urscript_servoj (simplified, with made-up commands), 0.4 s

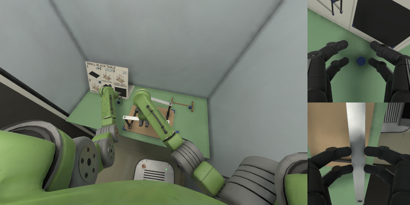R joints -45 -17 80 48 54 -141 -80, 382 97 205, 2 0 -100, -100 1 -2, 19, tips 19 -19 130, 18 16 130, -18 16 130, -18 -18 131. L joints 23 17 12 66 23 -78 109, 632 430 74, 47 18 -87, 35 -94 0, 39, tips 19 27 146, 18 -27 147, -18 -27 147, -18 28 146. Torso joints 803. Base. Camera 104 11 837, 56 7 -83, 12 -99 0
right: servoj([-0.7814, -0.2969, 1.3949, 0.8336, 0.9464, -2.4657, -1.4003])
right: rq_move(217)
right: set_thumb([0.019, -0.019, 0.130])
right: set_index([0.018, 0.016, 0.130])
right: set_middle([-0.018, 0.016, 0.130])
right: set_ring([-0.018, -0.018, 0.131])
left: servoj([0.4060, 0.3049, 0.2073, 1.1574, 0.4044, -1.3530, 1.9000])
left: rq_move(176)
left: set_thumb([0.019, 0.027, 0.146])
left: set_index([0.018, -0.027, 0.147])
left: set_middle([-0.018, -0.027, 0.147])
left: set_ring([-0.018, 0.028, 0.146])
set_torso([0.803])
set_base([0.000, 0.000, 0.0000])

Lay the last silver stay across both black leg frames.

right: servoj([-0.7811, -0.2884, 1.3314, 0.8579, 0.9027, -2.4083, -1.4427])
right: rq_move(246)
right: set_thumb([0.019, -0.013, 0.127])
right: set_index([0.018, 0.005, 0.124])
right: set_middle([-0.018, 0.003, 0.123])
right: set_ring([-0.018, -0.004, 0.123])
left: set_thumb([0.019, 0.028, 0.146])
left: set_index([0.018, -0.028, 0.146])
left: set_middle([-0.018, -0.027, 0.146])
set_base([0.000, 0.000, -0.0004])
